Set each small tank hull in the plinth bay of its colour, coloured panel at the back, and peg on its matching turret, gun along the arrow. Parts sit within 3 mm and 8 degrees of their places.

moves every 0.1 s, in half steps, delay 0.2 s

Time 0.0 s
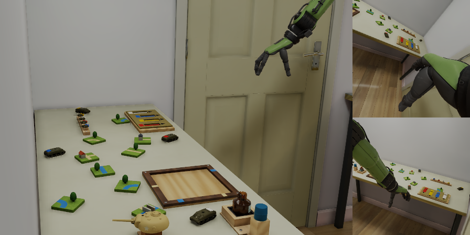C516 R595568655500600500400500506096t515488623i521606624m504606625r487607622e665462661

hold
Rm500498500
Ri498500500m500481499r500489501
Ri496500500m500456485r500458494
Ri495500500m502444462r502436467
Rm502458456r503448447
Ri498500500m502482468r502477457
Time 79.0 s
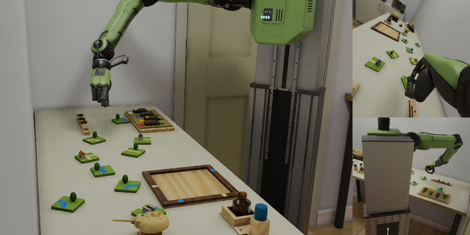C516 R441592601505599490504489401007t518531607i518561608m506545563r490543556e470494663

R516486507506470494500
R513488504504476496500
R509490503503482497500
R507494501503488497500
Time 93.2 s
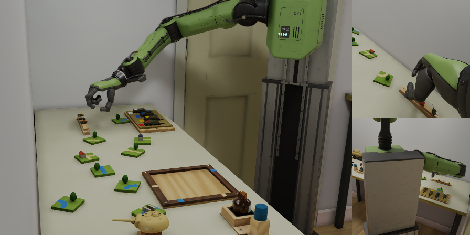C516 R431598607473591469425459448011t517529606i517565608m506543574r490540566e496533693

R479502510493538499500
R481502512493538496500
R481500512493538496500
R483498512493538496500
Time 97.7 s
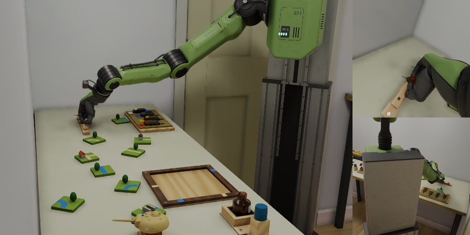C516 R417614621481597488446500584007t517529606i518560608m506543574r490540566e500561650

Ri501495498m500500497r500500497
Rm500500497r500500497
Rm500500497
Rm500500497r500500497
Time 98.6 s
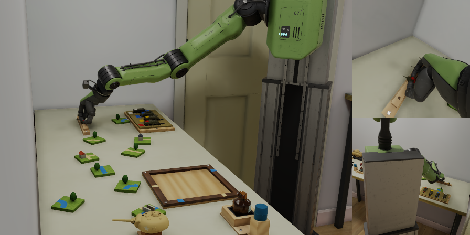C516 R417614621481597488446500584006t518531606i518561608m506543567r490540559e500561650

R494468494502494504500t500505498m500501498r500501499
R498474496503488508500
R498484496505480510500
R500486494506472514500m500501499r500501499
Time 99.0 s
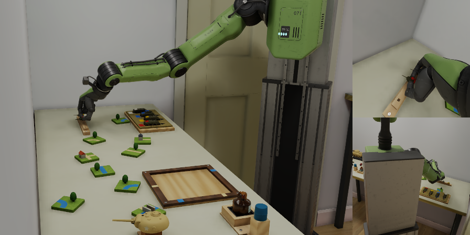C516 R417610621480597488445499583006t518531607i518561608m506543564r490542557e500560651

R498482493506468517500
R501478490506466517500
R502476486506466517500
R504476484505466515500
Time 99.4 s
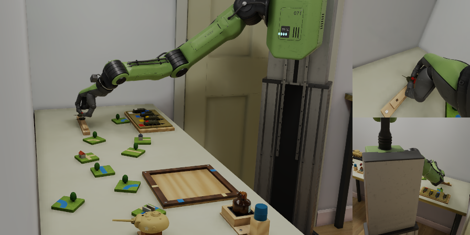C516 R416606620473595488431489571007t518531607i518561608m506545563r490543556e501562660

R504480484506466514500
R505482486506464514500
R508484486506464514500
R509488484505464513500
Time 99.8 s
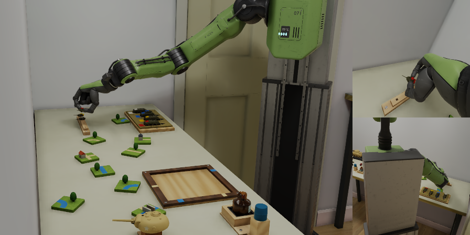C516 R416601617466593484417478551007t518531607i518561608m506545563r490543556e502560669

R512492484505464513500
R515496484505464510500
R515498487505464510500
R517500488506462508500
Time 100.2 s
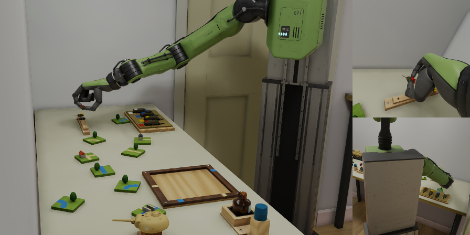C516 R418598613461590478409467527007t518531607i518561608m506545563r490543556e502556679

R519502488506462508500
R519502488506462506500
R521502490506464506500
R522502491506462503500
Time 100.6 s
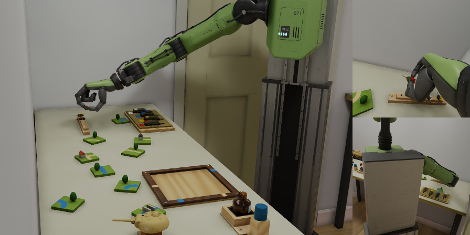C516 R422598610463588472408461499007t518531607i518561608m506545563r490543556e501550687

R525502491506462503500
R525500494507462501500
R525500494507462501500
R525500494508464500500
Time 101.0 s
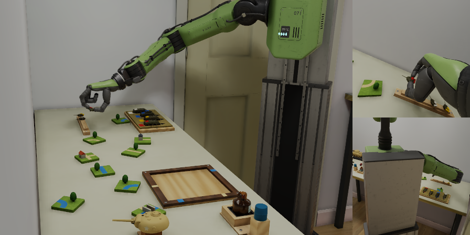C516 R426598608469589466413459473007t518531607i518561608m506545563r490543556e499542691

R527500495507464498500
R527500495508462497500
R528498496508462497500
R531498496508462497500
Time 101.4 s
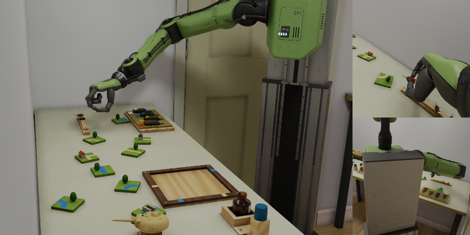C516 R432598606478591464424461448007t518531607i518561608m506545563r490543556e496532693

R533498501508464497500
R534500502510464495500
R534498502510464495500
R534498502510462495500
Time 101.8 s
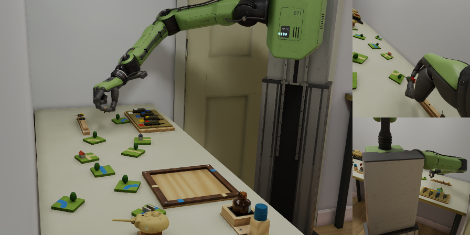C516 R439598606490593466441466427007t518531607i518561608m506545563r490543556e493523691

R536498506511462494500
R536498509511464494500t499505497
R537498510511464494500
R539498512510464493500
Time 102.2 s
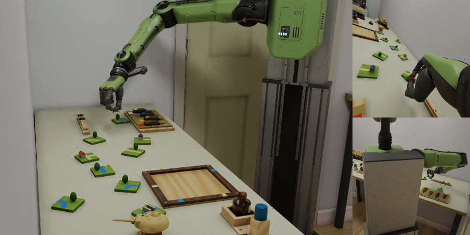C516 R447598607502596472463474411007t518531607i518561608m506545563r490543556e490515687

R540500513510464493500
R541500514510464493500t499504498i501495498
R541502517513464493500t500502498i501496498m500500501r500500501
R543504521513464493500i501497499m500499503r500499502
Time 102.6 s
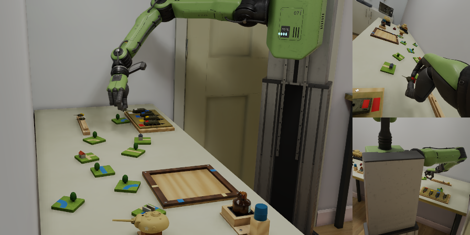C516 R456598609513597481486482403007t517531607i518561608m506545563r490543556e487509682

R544506523511464491500m500499504r500499503
R543508524511466491500t499501499r500499503
R540510524511466491500m500500502
R536510523510472493500
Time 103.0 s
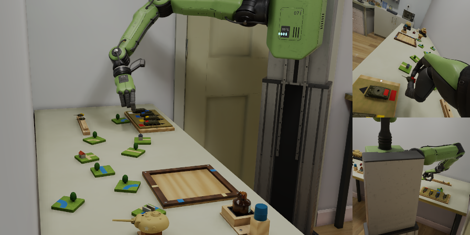C516 R465599614522597493512490401006t518532606i518561609m506544565r490542558e485505676

R530510520508478494500
R523508516506482497500
R516506512504488498500
R509504505503494497500
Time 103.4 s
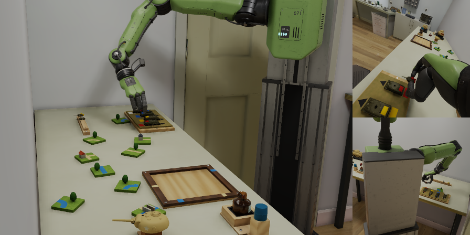C516 R473602619527596505532496405006t517532607i518561609m506544567r490542559e484503670

R503500503501498499500
hold
hold
R506504503501504499500
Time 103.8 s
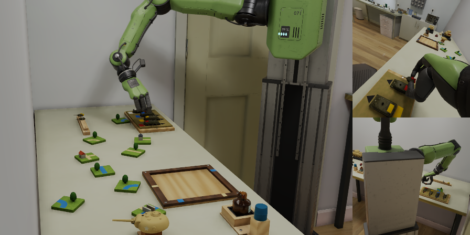C516 R475602621528596508538497407006t517532607i518561609m506544567r490542559e484502668

R512510508500506497500
R520520514501510496500
R523526516501512496500
R516524512503510500500
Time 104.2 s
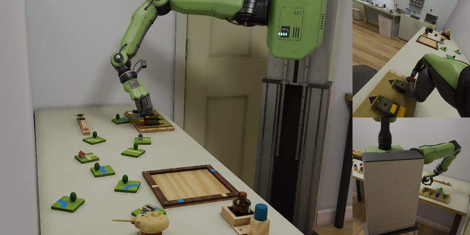C516 R477604622530595508535497406006t517532607i518561609m506544567r490542559e484503669

R507520507502506504500
R504514501500502506500
R503510500
R500504500500500503500
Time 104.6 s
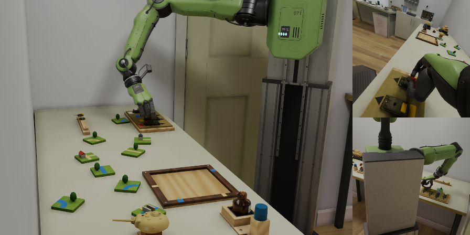C516 R480609624530595507529498404006t517532607i518561609m506544567r490542559e484505672

Rt501501499i500496498m500500501r500499501
hold
R501500499
hold
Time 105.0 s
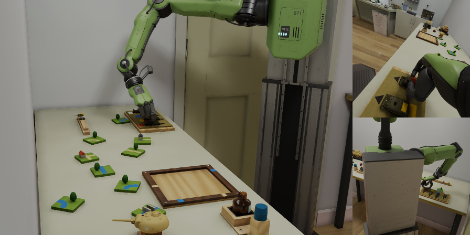C516 R480610625528596507529499404006t517531607i518561608m506544568r490541560e484506672

R501502499501500501500
R500504500
R500506500500502503500
R500504500500502503500
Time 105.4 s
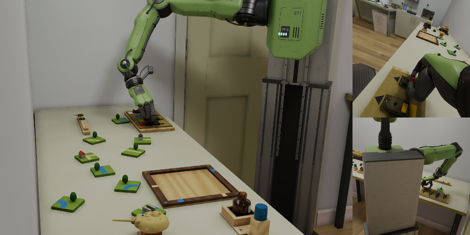C516 R480610624527596508529499404006t518531607i518561608m506544568r490541560e484506672

R501502499
hold
hold
hold
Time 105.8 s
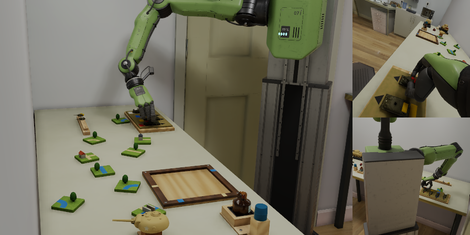C516 R480611624526596508528500404006t518531606i518561608m506544568r490541560e484506672

R501498501499498499500t500503499i501496498m500500499r500501499
R501494501500498497500i501495498m500500498r500501498
R500486500498498493500m500500497
R499480499497496492500m500500497r500501498
R494478494494492494500r500501498
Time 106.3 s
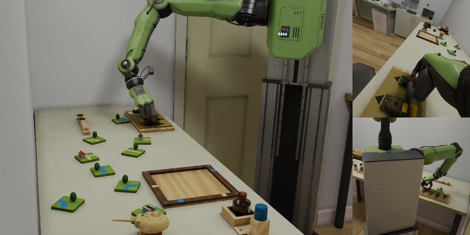C516 R480610624527596508529499404006t518531607i518561608m506544567r490542559e484506672

R488476489492490500500
R483472481493490504500
R480472478497492506500
R484484482502498504500
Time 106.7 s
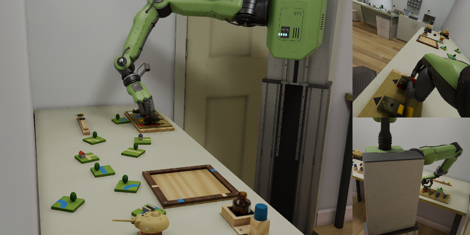C516 R479606623530595505534494406006t518531607i518560608m506544564r490543557e484505672

R490498490504502504500
R494504497t499504498m500501499
hold
hold
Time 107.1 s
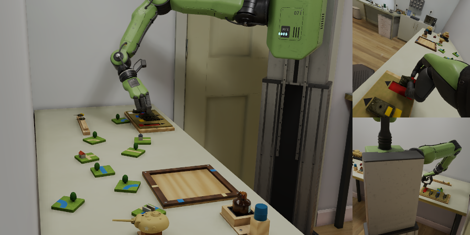C516 R475602620526596506536496407006t518531607i518560608m506544564r490543557e484502669

hold
R501500501
R503502503501502499500
R506504506501504496500
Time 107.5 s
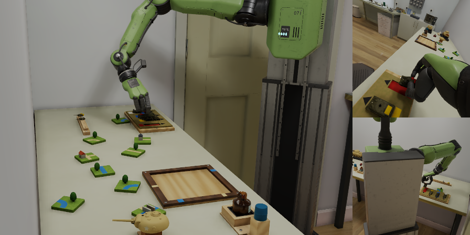C516 R475603620526596506536497407007t517531607i518561608m506545563r490543557e484502668

R509506508503506494500
R512508511504508493500
R513512512504508493500
R513514512506508494500
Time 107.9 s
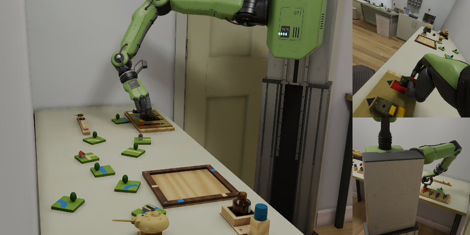C516 R476604621529595507533497406007t517531607i518561608m506545563r490543557e484503669

R513516512506508497500
R510514507
R507512504501502501500
R504510501502502504500
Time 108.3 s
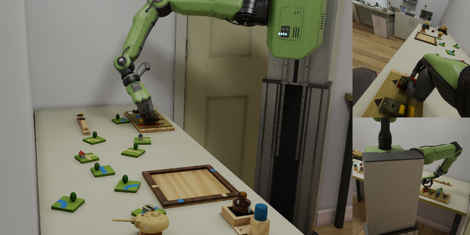C516 R479607624533594508527499404007t517531607i518561608m506545563r490543557e484505671

R500508500
R500506500500500503500
R500506500500500503500
R501506499500500503500
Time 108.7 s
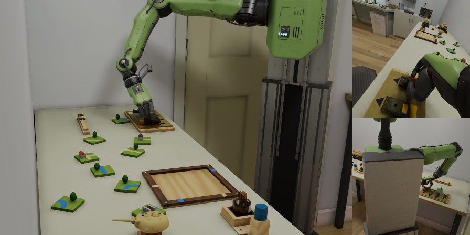C516 R480609624531595509526500403007t517531607i518561608m506545563r490543557e484505672

R501506499500500503500
R501504499500500503500
R501504499
hold
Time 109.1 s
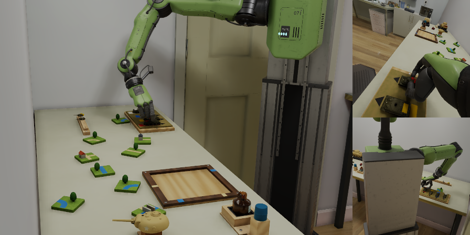C516 R480610624529595509526501403007t517531607i518561608m506545563r490543557e484505672

hold
hold
Rt500502499i500498499
Rt501500500i500499500
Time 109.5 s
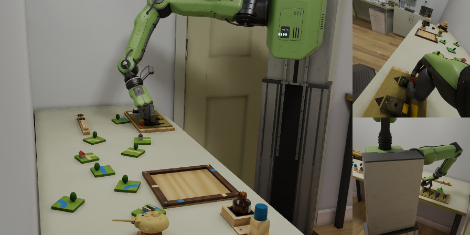C516 R480611624528595509526501403007t517531607i518561608m506545563r490543557e484506672

Rt500498500i500502500
R500500500501500501500t500497501i500503500
Rt500497500
Rt500499500i500502500m500500501r500500501
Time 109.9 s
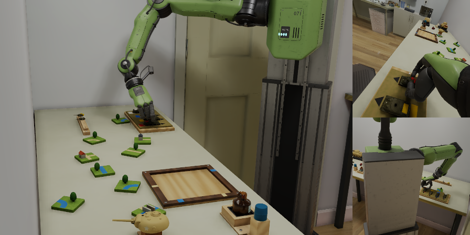C516 R480610624528595509526501403008t518530607i518562608m506545563r490543557e484506672

R503498500500500500500t500501499m500499505r500498504
R503494497499500499500m500498507r500498506
R503492497m500499508r500498506
R500492497498498496500r500499505
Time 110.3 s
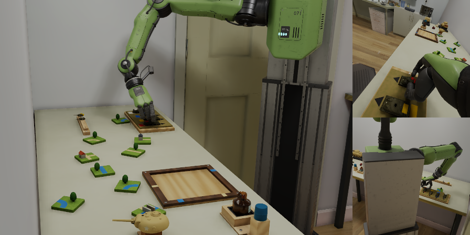C516 R480610624528595509526502403010t518529607i518564608m506544566r490542559e484505671

R503490500500498494500t500505500i500494500m500500504r500500504
R509490503498498493500r500500502
R510490504498498493500i500494500
R506496503498498496500t500502500i501494500
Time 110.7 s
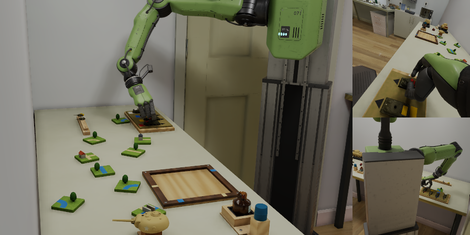C516 R480608624531595509527500404006t518532607i518561608m506543573r490540566e484505671

Ri501494500
R500502500501500501500t500502499i501494499
R500506500t500503500
R501506499500502503500t500503500
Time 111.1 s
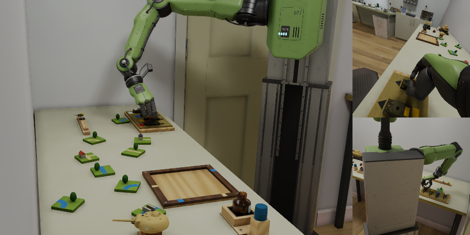C516 R482608624534594508528499404000t518535607i519554609m506543574r490540566e484505672

R501508499500502506500t500503500i500499500
R500508500t500503500
R500510500502502504500t500503501
R500512500502502504500
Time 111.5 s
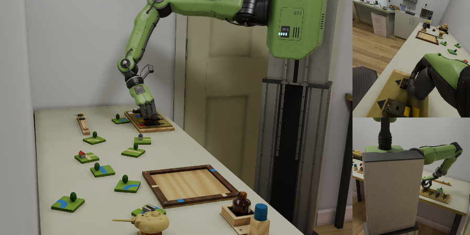C516 R482609624531595509527500404000t518539605i519552608m506543574r490540566e484505672

R499510501t499503501
hold
R500508503
Rt499499500
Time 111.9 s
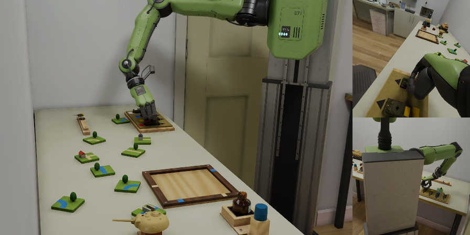C516 R481610624529595509526501404000t519540606i519552607m506543574r490540566e484505672

Rt499501499i500497499m500500499r500500499
Rt500503498i501495497m500500497r500500497
R500504503t500505498i501495497
R500500503500500497500i501495498
R500492503500498494500t499502500i500499499
